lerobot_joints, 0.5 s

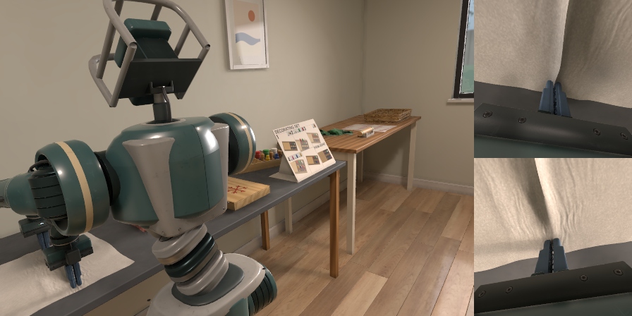R joints 72 -18 -99 78 -106 83 99, 302 182 815, 0 0 -100, -1 -100 0, 4. L joints 83 22 -107 58 -90 64 37, 613 176 814, 14 0 -99, 2 100 0, 2. Torso joints 382. Base. Camera -582 388 1336, 68 -69 -25, -72 -69 -8
{"right_j1.pos": 72.2, "right_j2.pos": -17.8, "right_j3.pos": -99.4, "right_j4.pos": 77.8, "right_j5.pos": -105.9, "right_j6.pos": 82.7, "right_j7.pos": 98.7, "right_grip.pos": 4, "left_j1.pos": 83.4, "left_j2.pos": 21.8, "left_j3.pos": -106.6, "left_j4.pos": 57.5, "left_j5.pos": -90.0, "left_j6.pos": 64.0, "left_j7.pos": 36.6, "left_grip.pos": 2, "t1.pos": 382.3, "forward.pos": 0.0, "left.pos": 0.0, "turn_left.pos": 0.0}

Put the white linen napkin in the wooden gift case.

{"right_j1.pos": 72.8, "right_j2.pos": -18.2, "right_j3.pos": -98.8, "right_j4.pos": 77.6, "right_j5.pos": -105.5, "right_j6.pos": 83.3, "right_j7.pos": 99.0, "right_grip.pos": 40, "left_j1.pos": 83.2, "left_j2.pos": 21.8, "left_j3.pos": -106.7, "left_j4.pos": 57.3, "left_j5.pos": -90.0, "left_j6.pos": 63.9, "left_j7.pos": 36.5, "left_grip.pos": 3, "t1.pos": 382.3, "forward.pos": 0.0, "left.pos": -0.1, "turn_left.pos": 0.0}
